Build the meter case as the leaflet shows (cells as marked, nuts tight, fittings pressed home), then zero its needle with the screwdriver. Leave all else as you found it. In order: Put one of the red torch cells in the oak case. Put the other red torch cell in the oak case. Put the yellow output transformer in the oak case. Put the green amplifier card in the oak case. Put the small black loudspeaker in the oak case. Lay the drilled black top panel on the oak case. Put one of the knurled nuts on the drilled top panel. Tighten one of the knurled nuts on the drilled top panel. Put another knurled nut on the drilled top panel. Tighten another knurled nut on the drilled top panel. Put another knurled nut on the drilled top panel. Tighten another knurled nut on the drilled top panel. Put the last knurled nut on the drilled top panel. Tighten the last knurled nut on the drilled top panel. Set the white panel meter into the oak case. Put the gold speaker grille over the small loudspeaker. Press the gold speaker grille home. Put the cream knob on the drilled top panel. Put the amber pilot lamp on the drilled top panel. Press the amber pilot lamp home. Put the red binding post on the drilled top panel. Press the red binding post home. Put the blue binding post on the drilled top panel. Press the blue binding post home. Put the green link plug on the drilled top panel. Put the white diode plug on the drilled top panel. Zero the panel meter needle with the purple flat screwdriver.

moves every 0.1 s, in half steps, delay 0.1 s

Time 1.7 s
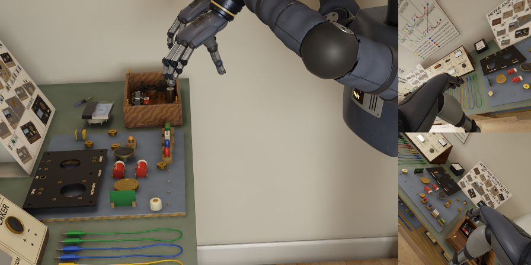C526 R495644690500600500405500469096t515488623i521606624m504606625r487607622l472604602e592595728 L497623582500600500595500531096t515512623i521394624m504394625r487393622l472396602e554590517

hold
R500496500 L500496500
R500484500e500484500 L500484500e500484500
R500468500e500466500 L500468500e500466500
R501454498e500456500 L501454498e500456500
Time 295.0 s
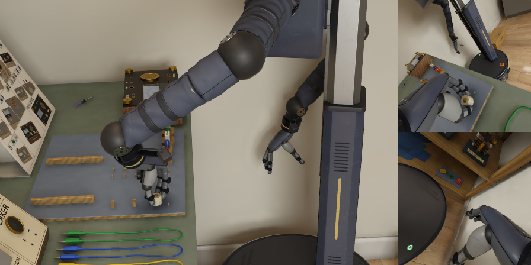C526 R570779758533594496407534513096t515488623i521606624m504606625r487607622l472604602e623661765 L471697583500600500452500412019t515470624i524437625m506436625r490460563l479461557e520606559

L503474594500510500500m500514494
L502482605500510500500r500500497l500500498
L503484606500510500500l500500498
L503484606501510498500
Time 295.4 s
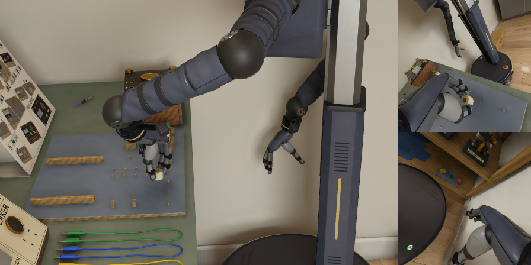C526 R570779758533594496407534513096t515488623i521606624m504606625r487607622l472604602e623661765 L471691603499600499446499416019t515470624i524437625m506436625r490460560l479461554e519606559

L503484606501510498500r500499498l500499498e462518513
L502482605500510500500
L502482605500510500500
L504484605501510498500t503471488r499499499l500499499
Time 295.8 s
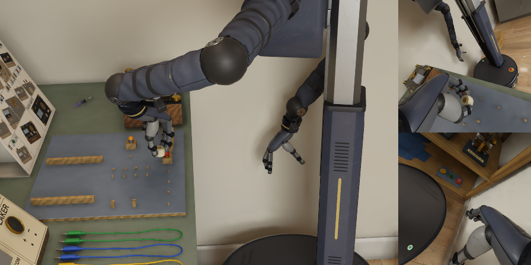C526 R570779758533594496407534513096t515488623i521606624m504606625r487607622l472604602e623661765 L472688628500600499439499421019t515470624i524437625m506436625r491459558l479460552e509611564

L503482606502510501500
L503482606502510501500
L504484605500510500500r500499499l500499499
L503484604501512498500
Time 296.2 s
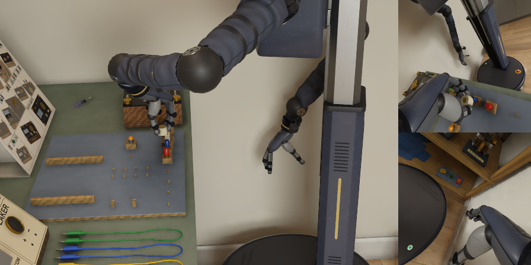C526 R570779758533594496407534513096t515488623i521606624m504606625r487607622l472604602e623661765 L473684648500600499434499425019t514470624i524437625m506436625r490459557l478459552e499617570

L502482605503512500500e432524564
L502482605502510501500e432518571
L503484606500510500500e434518578
L504484605500510500500
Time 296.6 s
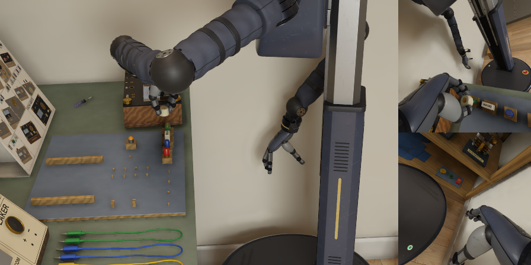C526 R570779758533594496407534513096t515488623i521606624m504606625r487607622l472604602e623661765 L473681671500600500428500431019t514470624i524437625m506436625r490458556l478458551e485622583

L504482605502510501500
L502482605502510501500
L502484605500510500500
L504484605500510500500e460500603
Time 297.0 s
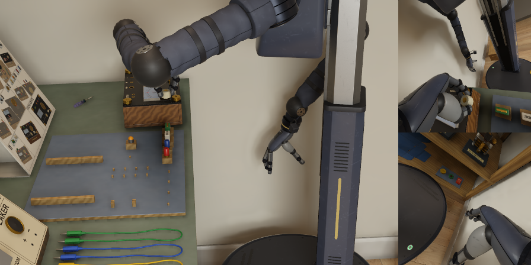C526 R570779758533594496407534513096t515488623i521606624m504606625r487607622l472604602e623661765 L474677694500600499423500437019t514470624i524437625m506436625r490458556l478458551e472626603

L504482605502510501500e466494605
L503482606502510501500e474494604
L503486604503510500500e483496606
L503494594502510501500
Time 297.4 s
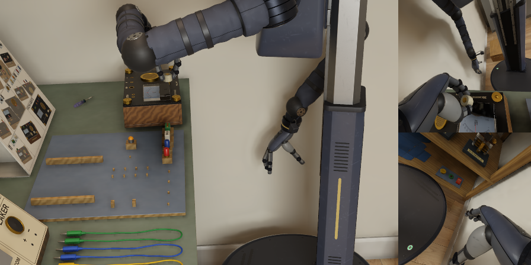C526 R570779758533594496407534513096t515488623i521606624m504606625r487607622l472604602e623661765 L474673720500600500417500444019t514470624i524437625m506436625r490458556l478458551e464625632

L503506581502508501500
L502520552500506500500
L501530521
L500522503
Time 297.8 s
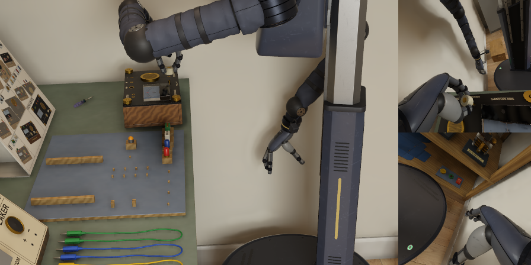C526 R570779758533594495407534513096t515488623i521606624m504606625r487607622l472604602e623661765 L475676732500600499415500448019t514470624i524437625m506436625r490458556l478458551e464626644

L498508499
hold
hold
L501504498
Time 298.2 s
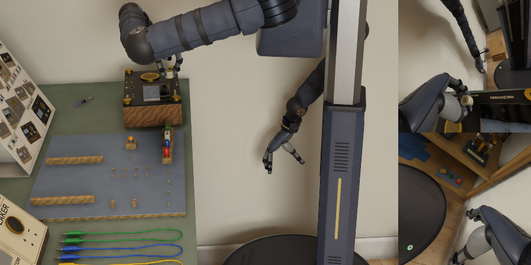C526 R570779758533594496407534513096t515488623i521606624m504606625r487607622l472604602e623661765 L475678732500600500415500448019t514470624i524437625m506436625r490458556l478458551e465628645

L498510496
L498510496
L500506497
L500506500
